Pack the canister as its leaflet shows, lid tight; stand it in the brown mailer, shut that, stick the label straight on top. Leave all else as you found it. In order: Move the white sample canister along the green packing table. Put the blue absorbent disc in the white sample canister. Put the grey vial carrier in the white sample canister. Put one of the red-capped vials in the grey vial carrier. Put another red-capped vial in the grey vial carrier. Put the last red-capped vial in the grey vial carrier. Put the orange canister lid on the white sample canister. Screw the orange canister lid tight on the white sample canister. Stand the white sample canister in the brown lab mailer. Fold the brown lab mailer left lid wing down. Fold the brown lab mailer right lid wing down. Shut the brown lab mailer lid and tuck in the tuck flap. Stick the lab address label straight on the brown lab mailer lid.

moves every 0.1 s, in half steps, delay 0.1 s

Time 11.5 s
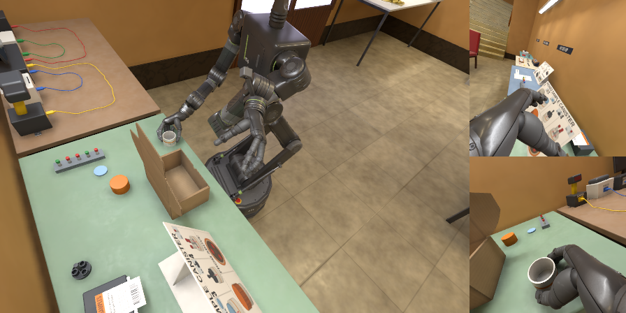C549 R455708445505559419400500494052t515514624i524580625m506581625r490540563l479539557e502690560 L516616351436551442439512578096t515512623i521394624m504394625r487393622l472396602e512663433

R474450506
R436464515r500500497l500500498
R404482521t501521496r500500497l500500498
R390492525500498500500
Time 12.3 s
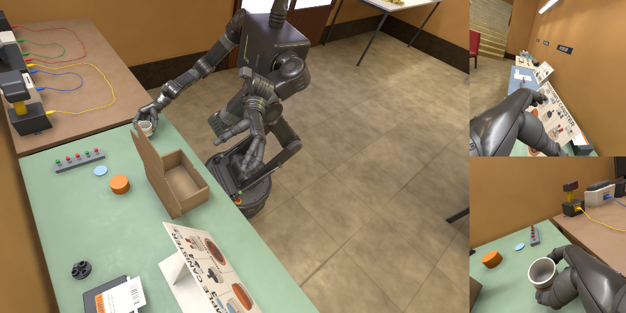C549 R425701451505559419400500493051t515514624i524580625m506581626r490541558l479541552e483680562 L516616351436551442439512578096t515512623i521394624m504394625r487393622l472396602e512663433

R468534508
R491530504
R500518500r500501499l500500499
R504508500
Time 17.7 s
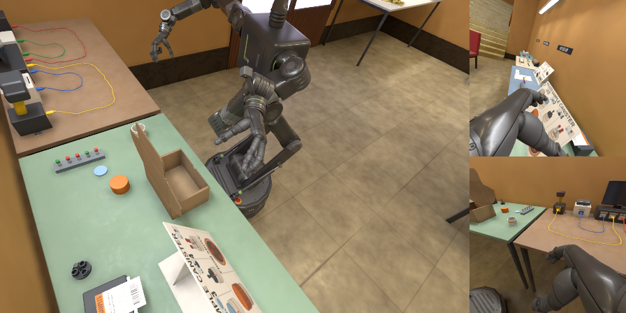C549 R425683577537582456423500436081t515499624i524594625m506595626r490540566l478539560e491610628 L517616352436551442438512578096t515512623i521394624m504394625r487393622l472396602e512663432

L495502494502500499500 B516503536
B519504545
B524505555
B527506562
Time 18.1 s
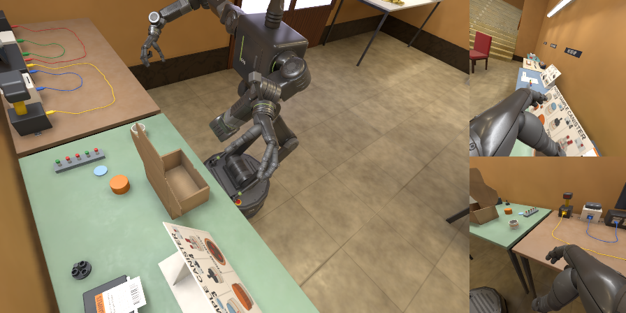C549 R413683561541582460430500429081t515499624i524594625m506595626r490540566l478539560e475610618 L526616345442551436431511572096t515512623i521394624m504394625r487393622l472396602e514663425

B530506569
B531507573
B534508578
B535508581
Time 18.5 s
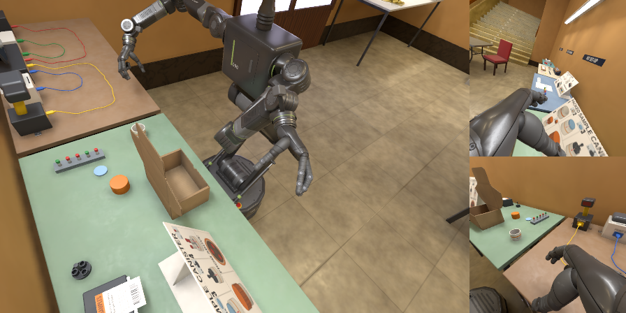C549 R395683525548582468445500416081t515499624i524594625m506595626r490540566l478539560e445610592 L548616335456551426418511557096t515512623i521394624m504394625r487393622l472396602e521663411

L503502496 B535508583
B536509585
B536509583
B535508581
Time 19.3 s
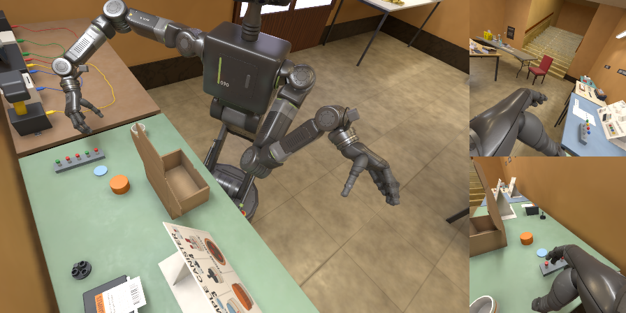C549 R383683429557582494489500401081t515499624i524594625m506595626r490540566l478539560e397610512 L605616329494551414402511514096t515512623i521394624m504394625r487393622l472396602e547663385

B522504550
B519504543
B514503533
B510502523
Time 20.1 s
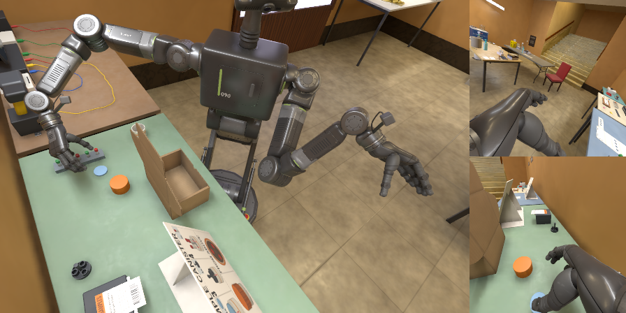C549 R392683389557582505509500400081t515499624i524594625m506595626r490540566l478539560e389610473 L629616335511551415401511494096t515512623i521394624m504394625r487393622l472396602e561663378

hold
hold
hold
Rt500499500i498502500m500494499
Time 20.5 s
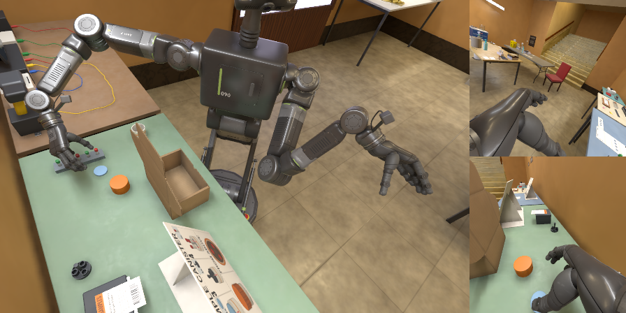C549 R392683390557582505508500400081t515499624i524594625m506595626r490540566l478539560e389610473 L629616335511551415401511494096t515512623i521394624m504394625r487393622l472396602e561663378

Rt500496500i496506500m499473491
Rt500492499i493509499m499458474
Rt500490498i493508498m500458460
Rt500493499m501475459
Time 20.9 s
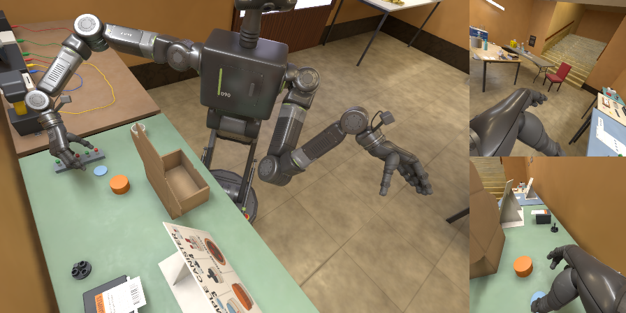C549 R392683390557582505508500400075t515495624i520601625m505569616r490540566l478539560e389610473 L629616335511551415401511494096t515512623i521394624m504394625r487393622l472396602e561663378

Rm500490475
Ri499501500m501498489
Rm500499496
hold
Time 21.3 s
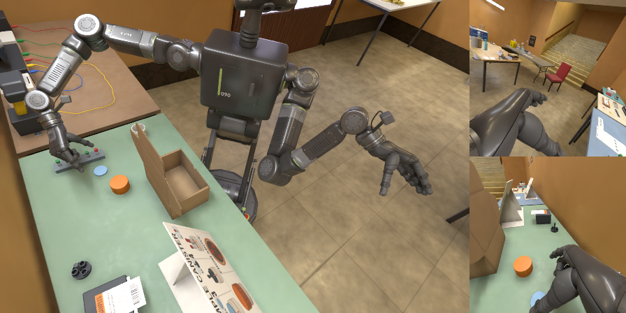C549 R392683389557582505508500400072t515488623i515605624m506544576r490540566l478539560e389610473 L629616335511551415401511494096t515512623i521394624m504394625r487393622l472396602e561663378

Rm500500499
R501502502t500507501i500498501
R497518504500496500500t500512501i500492501
R491540509500494500500t500514500i500489501
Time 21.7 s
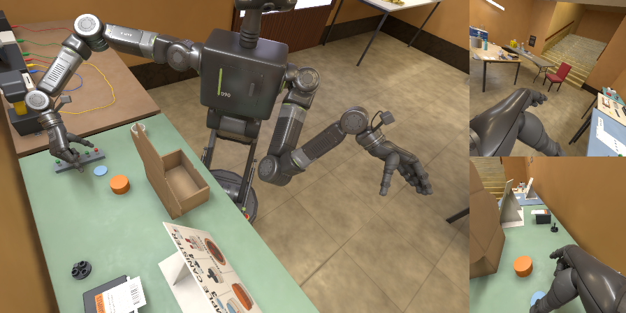C549 R392683390557582505509500400067t515492624i515604624m506543574r490540566l478539560e389610473 L629616335511551415401511494096t515512623i521394624m504394625r487393622l472396602e561663378

R484560512500490500500t500512496i500488501
R481570516500490500500t500511489i500487492
R487566515500492500500t500505494i500488488
R496554515501494502500t500502495i500495492
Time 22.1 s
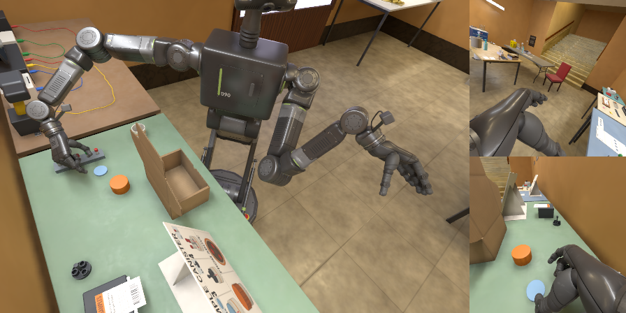C549 R388695392557582508515500401041t515509618i515586622m506544575r490540566l478539560e389620471 L629616335511551415401511494096t515512623i521394624m504394625r487393622l472396602e561663378

R502530510t500502497i500499497
Rt500507496i500498502m500500499l501500499
R503498501t500502496i500498497m500500499l501500500
Rt500503500i500497499l500500499
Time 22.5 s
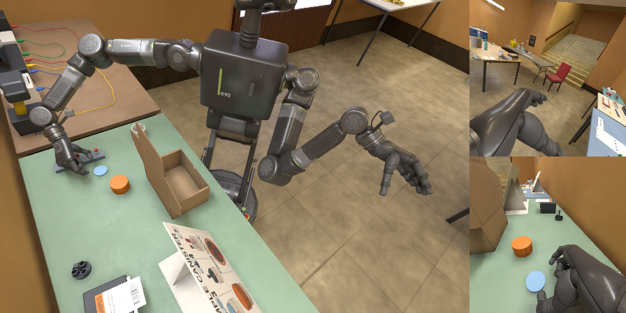C549 R388701394556582510517500401035t515513613i515582616m506544574r490540566l479539560e389625469 L629616335511551415401511494096t515512623i521394624m504394625r487393622l472396602e561663378

Rt500504500i500495498m500500497r500500497l500500498
Rt500499500i500501499m500500501r499500500l499500500
Rr500500501l500500501
Rm500500502r500500502
R504496498
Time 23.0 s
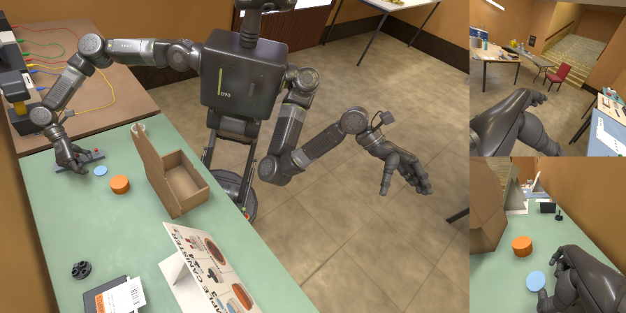C549 R388701394556582510517500401034t515513613i515581614m506543574r490540565l478539559e389625469 L629616335511551415401511494096t515512623i521394624m504394625r487393622l472396602e561663378

hold
hold
hold
R514516502
R527534505
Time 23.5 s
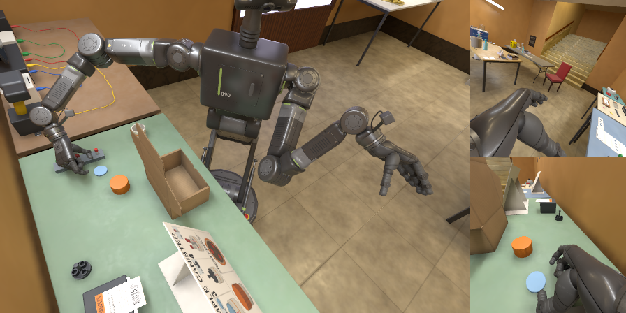C549 R388701394556582510517500401036t515512612i515582613m506544574r490540566l478539560e389624469 L629616335511551415401511494096t515512623i521394624m504394625r487393622l472396602e561663378

R534544506
R529540506
R524532504
R520524504
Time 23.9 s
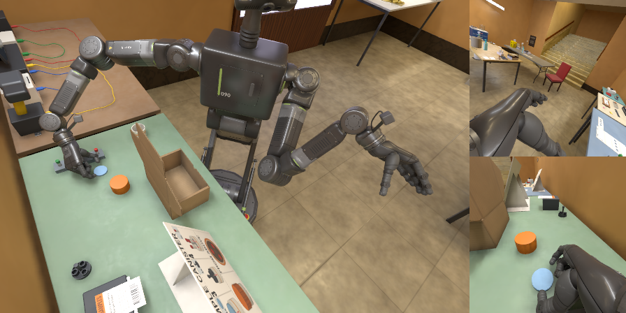C549 R393709395556582510517500401036t515512612i515582613m506544574r490540566l478539560e390627470 L629616335511551415401511494096t515512623i521394624m504394625r487393622l472396602e561663378

R512516503
hold
Rt498499500
Ri499501500
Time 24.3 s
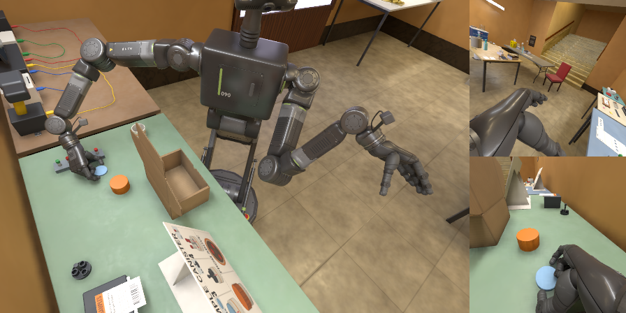C549 R396711395556582509517500401036t516512612i515581613m506544574r490540566l478539560e390629470 L629616335511551415401511494096t515512623i521394624m504394625r487393622l472396602e561663378

hold
R505504502t500505495i501496495
R505506502
R505506502i501495496
R504502500t500503498i500500499
Rt500502500i500498500m500500499r500500499l500500499
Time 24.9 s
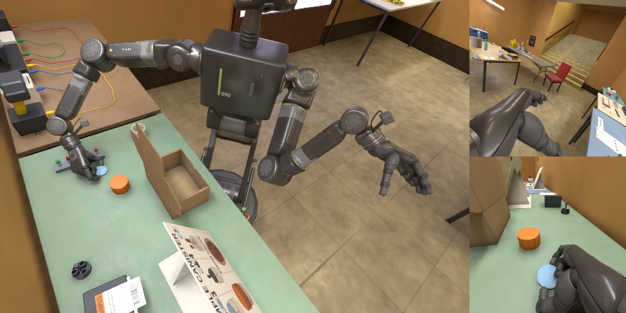C549 R396713396556582510517500401030t516516607i516578608m506544574r490540566l478539560e390629470 L629616335511551415401511494096t515512623i521394624m504394625r487393622l472396602e561663378

Rt499505500i500494499m500500497r500500497l501500497
Rt500508499i501491498
Rm500500497r500500497
R502488499t501510497i502490497m500500497r500500497l501500497
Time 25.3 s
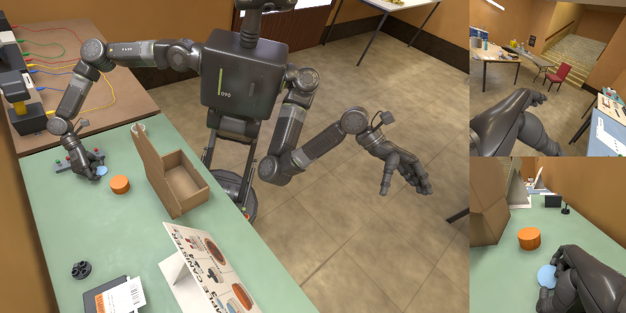C549 R397713396556582510517500401028t516517607i516577608m506544571r490540563l479539557e390629470 L629616335511551415401511494096t515512623i521394624m504394625r487393622l472396602e561663378

R500466500m500500497
R506434499i501490497m500500497r500500497
R522410496t500509498m500500497r500500497l500500498
R538396496500502500500
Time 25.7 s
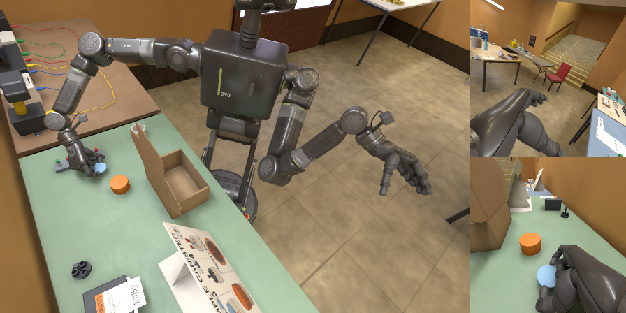C549 R397705396556582510517500401027t517518607i516577608m506544568r490540560l479539555e389624471 L629616335511551415401512494096t515512623i521394624m504394625r487393622l472396602e561663378

R547396498500504500500m500500497r500501497l500501498
R555396505500504500500e509398524
R561402511499506498500e517412536
R560412529499506498500m500501498r499501499l500501499e525424552
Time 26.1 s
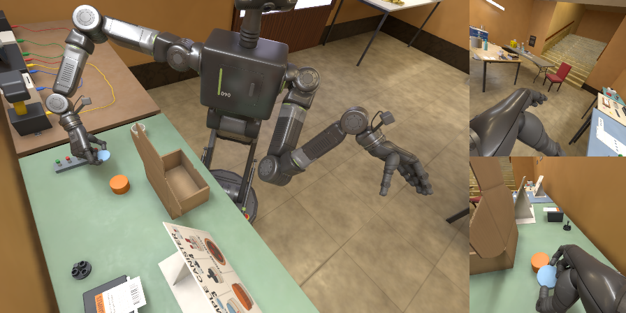C549 R407684396556582509515500401027t517518607i516577608m506544565r491541557l479540552e390603475 L629616335511551415401511494096t515512623i521394624m504394625r487393622l472396602e561663378

R558432557501506497500e532432564
R545456581500508500500e539450579
R525488599500508500500r500501499l500501499e543472590
R505514608500510500500e543496590
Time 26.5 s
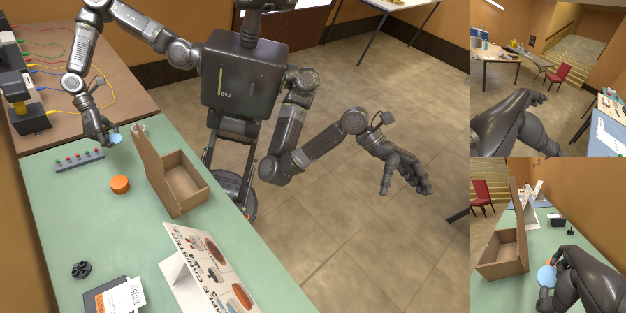C549 R417673408556582505509500400028t517518607i516577608m506545563r490542557l479541552e396589487 L629616335511551415401511494096t515512623i521394624m504394625r487393622l472396602e561663378

R489530609501510497500e540506581
R479538605502510499500e541518578
R473542603502510499500e543532577
R472544600500512500500e547544577
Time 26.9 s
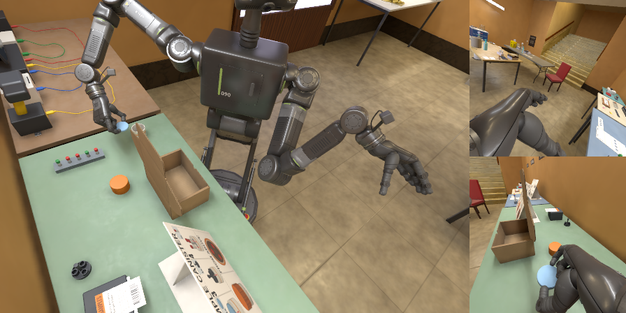C549 R414679429557582501502500400028t517518607i516577608m506545563r490542556l478542551e404590505 L629616335511551415401511494096t515512623i521394624m504394625r487393622l472396602e561663378

R469546599500514500500e551552575
R467546590503514501500e552558568
R470540578503512501500e545558554
R480528551502508499500e531544534
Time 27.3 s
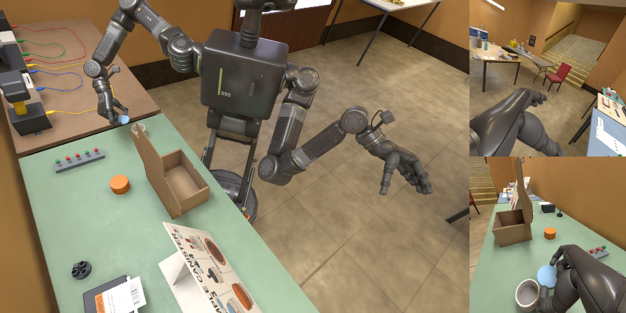C549 R407688448557582495492500400028t517518607i516577608m506545563r490542556l478542551e414600520 L629616336511551415401511494096t515512623i521394624m504394625r487393622l472396602e561663378

R491512524e517522516
hold
hold
hold
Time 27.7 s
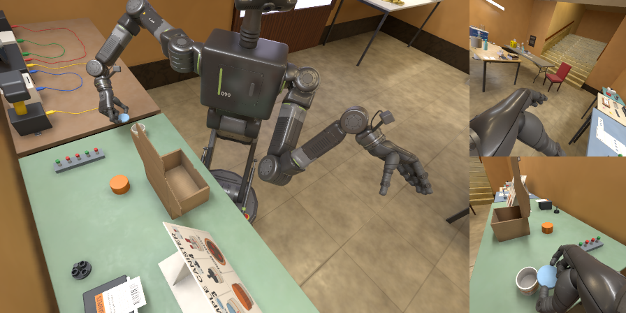C549 R405691453557582494489500401028t517518607i516577608m506545563r490542556l478542551e419606525 L629616335511551415401511494096t515512623i521394624m504394625r487393622l472396602e561663378

hold
hold
R527510496
R554524492
R571534491
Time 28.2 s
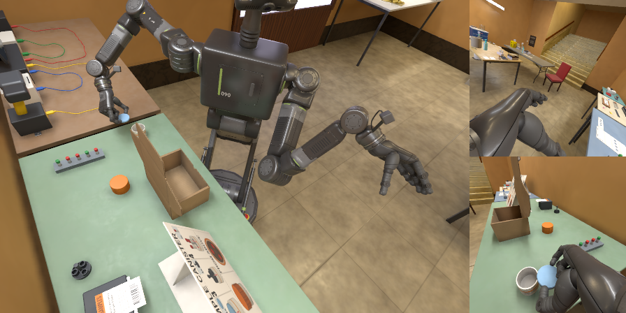C549 R407691453557582494490500401028t517518607i516577608m506545563r490542556l478542551e419605525 L629616335511551415401511494096t515512623i521394624m504394625r487393622l472396602e561663378

R566534491
R546532494
R524530495
R507518497
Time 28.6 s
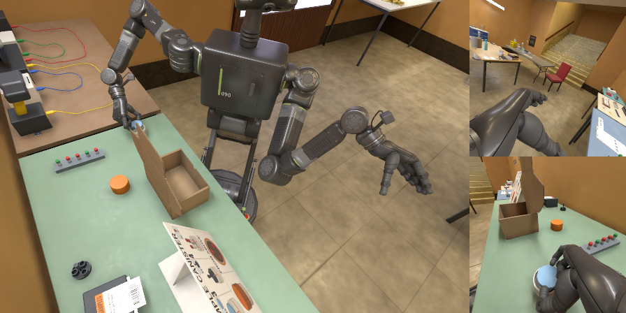C549 R419698452557582494489500401028t517518607i516577608m506545563r490542556l478542551e421608526 L629616335511551415401511494096t515512623i521394624m504394625r487393622l472396602e561663378

hold
Rt499509498i502489496r500501500
hold
hold
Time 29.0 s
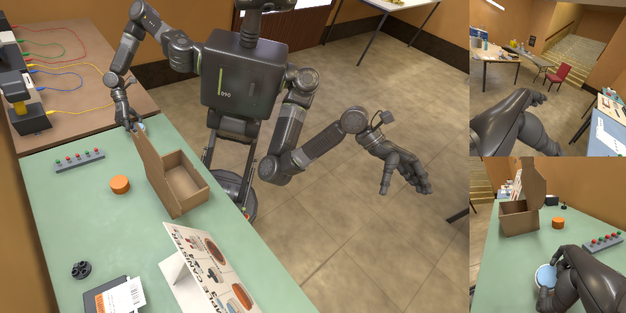C549 R420701452557582494490500401028t517518607i516577608m506545563r490542556l478542551e420610526 L629616335511551415401511494096t515512623i521394624m504394625r487393622l472396602e561663378

Rt500505499i501495499
Rt501500500i499500500r500499500
Rt500499500i499501500
Rt500498501i499502500
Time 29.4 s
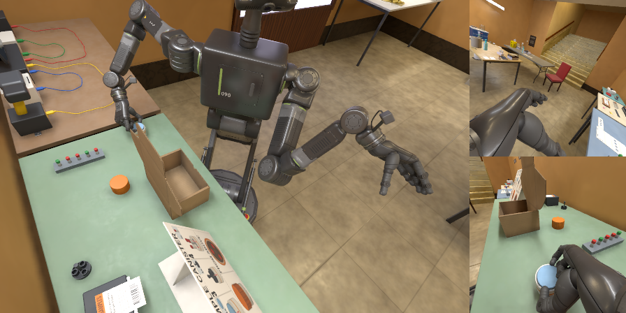C549 R420701452557582494490500401028t516518607i516577608m506545563r490543556l478542551e420610526 L629616335511551415401511494096t515512623i521394624m504394625r487393622l472396602e561663378

Rt500497501i500503501
Rt499496503i499504503m500500502r500500501l500499501
Ri499502503m500499506r500499502
Rr500499506l501498505
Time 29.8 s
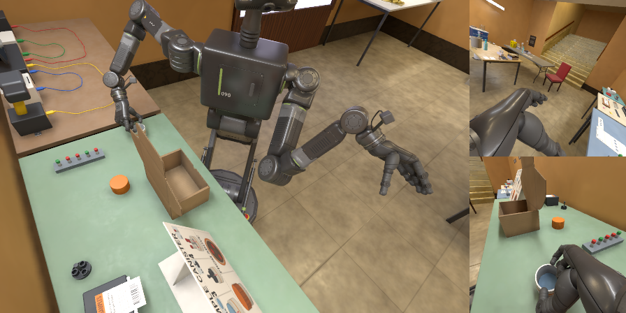C549 R420701452557582494489500401033t516515608i516580609m506545563r490542556l478542551e420609526 L629616335511551415401511494096t515512623i521394624m504394625r487393622l472396602e561663378

R502490499m500499505l501499505
R502470499i499502502
R503462496i500501501
R503474496m500500503r500500502l500500502
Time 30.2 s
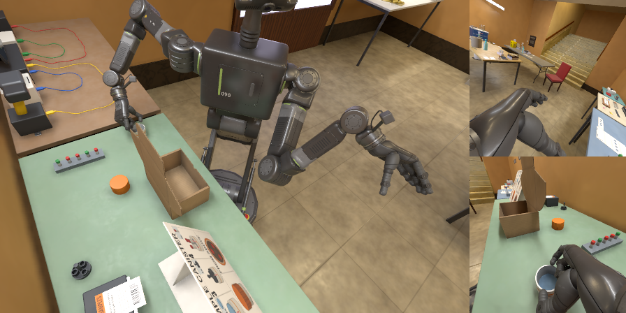C549 R420699452557582494489500401034t515513610i515581611m506543570r490541562l479540556e421608527 L629616335511551415401511494096t515512623i521394624m504394625r487393622l472396602e561663378

Ri500499499m500500503
Rm500500503r500499503
Rm500500502r500500502l500500501
Rr500500502l500500501
Rr500500501
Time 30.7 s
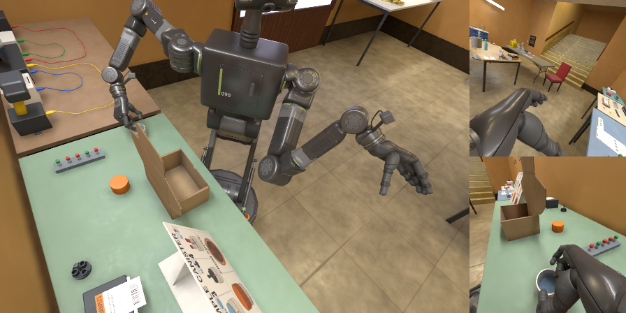C549 R420696452557582494489500401034t515513610i515580611m506543574r490541565l479540558e422606527 L629616335511551415401511494096t515512623i521394624m504394625r487393622l472396602e561663378

hold
R500498496l500499501
hold
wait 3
Rt501498503i500503505
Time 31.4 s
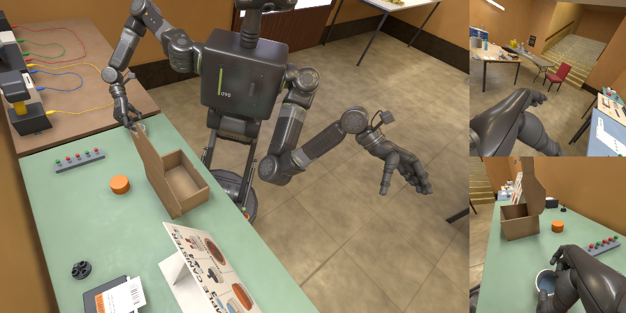C549 R420696451557582494490500401034t515513610i515580611m506543574r490540566l478539560e422606527 L629616335511551415401511494096t515512623i521394624m504394625r487393622l472396602e561663378

Rt502492510i499511511
Rt500484513i499520513
Rt500479509i501518508
Rt499483503i502509502
Rt501492500i501504499
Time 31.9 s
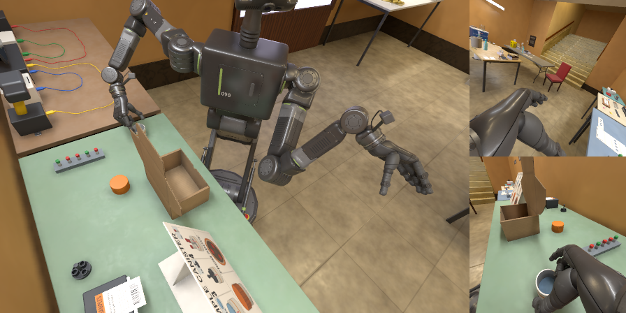C549 R420696451557582494490500401060t516498623i514601625m506543574r490540566l478539560e422606527 L629616335511551415401511494096t515512623i521394624m504394625r487393622l472396602e561663378

Rt499497500
Rt499498500
Ri500503499
hold
